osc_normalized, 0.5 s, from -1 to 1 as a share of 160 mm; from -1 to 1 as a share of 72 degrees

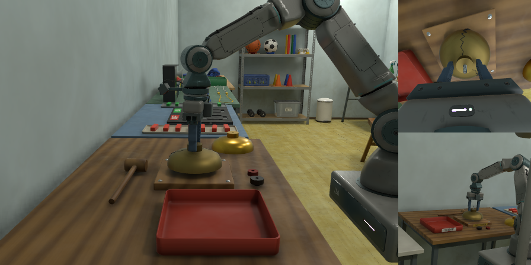R 585 -24 95, 2 0 -100, -15 -99 0, 54. Camera 573 872 338, 0 -97 -23, -100 0 0

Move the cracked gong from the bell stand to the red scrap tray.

[-0.001, -0.001, 0.025, 0.001, 0.005, 0.000, 0.45]
